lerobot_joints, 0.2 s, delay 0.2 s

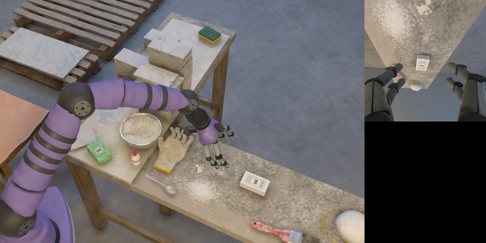R joints -32 43 -27 81 -9 38 -36, 720 79 128, 44 -29 -85, 55 83 0, 91, tips 18 -54 147, 18 54 147, -18 54 147, -18 -53 147. Torso joints 405. Camera 353 -619 1245, 19 60 -78, 95 -31 -1
{"j1.pos": -31.8, "j2.pos": 43.3, "j3.pos": -26.8, "j4.pos": 80.6, "j5.pos": -8.5, "j6.pos": 37.9, "j7.pos": -35.6, "grip.pos": 72, "thumb_x.pos": 18.4, "thumb_y.pos": -53.6, "thumb_z.pos": 146.7, "index_x.pos": 18.4, "index_y.pos": 53.6, "index_z.pos": 146.6, "middle_x.pos": -18.4, "middle_y.pos": 53.6, "middle_z.pos": 146.6, "ring_x.pos": -18.4, "ring_y.pos": -53.1, "ring_z.pos": 146.6, "t1.pos": 405.4}

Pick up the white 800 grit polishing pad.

{"j1.pos": -29.7, "j2.pos": 57.5, "j3.pos": -34.3, "j4.pos": 68.1, "j5.pos": -9.8, "j6.pos": 36.2, "j7.pos": -24.4, "grip.pos": 65, "thumb_x.pos": 18.4, "thumb_y.pos": -49.5, "thumb_z.pos": 146.7, "index_x.pos": 18.4, "index_y.pos": 48.6, "index_z.pos": 146.6, "middle_x.pos": -18.4, "middle_y.pos": 48.6, "middle_z.pos": 146.6, "ring_x.pos": -18.4, "ring_y.pos": -48.1, "ring_z.pos": 146.6, "t1.pos": 405.5}
